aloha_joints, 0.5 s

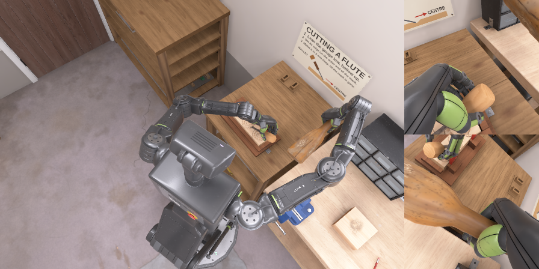R joints 100 31 -99 41 113 -90 -63, 598 -311 1087, -15 -36 -92, 25 89 -38, 0, tips 13 47 120, 21 43 123, 4 47 123, -12 47 122, -27 47 108. L joints 61 17 -68 97 53 -64 57, 473 -100 981, -24 -38 -89, -91 42 6, 32, tips 15 -21 124, 21 -68 125, 4 -67 125, -12 -63 122, -27 -64 109. Torso joints 479. Base. Camera -173 -203 2278, 33 26 -91, 59 -81 -2
[1.066, 0.301, -1.190, 1.690, 0.928, -1.115, 0.989, 0.33, 0.015, -0.021, 0.124, 0.021, -0.068, 0.125, 0.004, -0.067, 0.125, -0.012, -0.063, 0.122, -0.027, -0.064, 0.109, 1.753, 0.540, -1.731, 0.710, 1.965, -1.568, -1.098, 0.00, 0.013, 0.047, 0.120, 0.021, 0.043, 0.123, 0.004, 0.047, 0.123, -0.012, 0.047, 0.122, -0.027, 0.047, 0.108, 0.479, 0.000, 0.000, 0.000]

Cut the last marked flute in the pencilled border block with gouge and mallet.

[1.067, 0.301, -1.190, 1.692, 0.928, -1.116, 0.990, 0.18, 0.019, -0.060, 0.110, 0.020, -0.047, 0.118, 0.004, -0.058, 0.122, -0.012, -0.058, 0.120, -0.028, -0.064, 0.109, 1.751, 0.523, -1.728, 0.676, 1.975, -1.593, -1.106, 0.00, 0.027, 0.081, 0.098, 0.018, 0.014, 0.101, 0.005, 0.036, 0.117, -0.012, 0.047, 0.122, -0.026, 0.047, 0.108, 0.479, 0.000, 0.000, 0.000]
